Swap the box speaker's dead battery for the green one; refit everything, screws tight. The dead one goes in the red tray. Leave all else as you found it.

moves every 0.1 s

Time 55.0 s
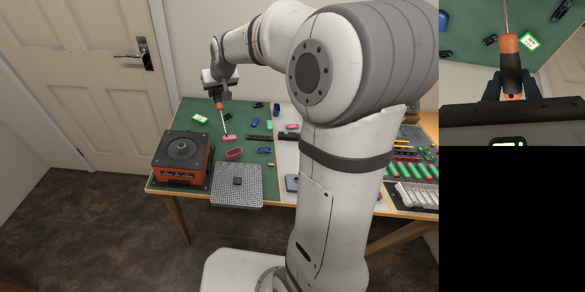C548 R495602407489586550402501478033e529523294 E508548

R452485522511525503500
R455489519511524502500
R460493512510521501500
R474504496506514500500
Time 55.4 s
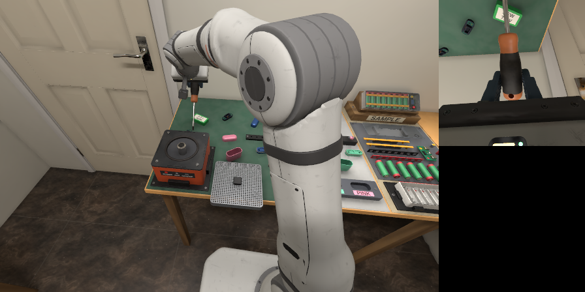C548 R477599414506577563400500510033e518527299 E508548

R487512481500506501500
R497504470490501501500
R497491466482500502500
R496484464478500503500
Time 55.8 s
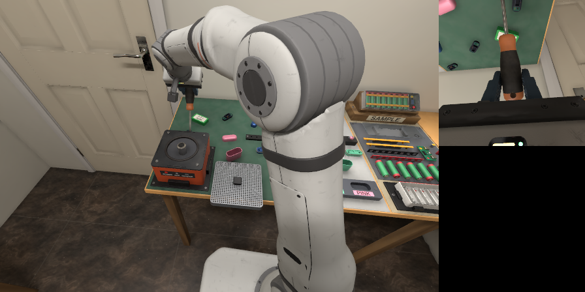C548 R475600404507584553401500512032e517526296 E508548

R496482463477500503500
R496485462476499503497
R496488463476499503500
R497491467479500502500
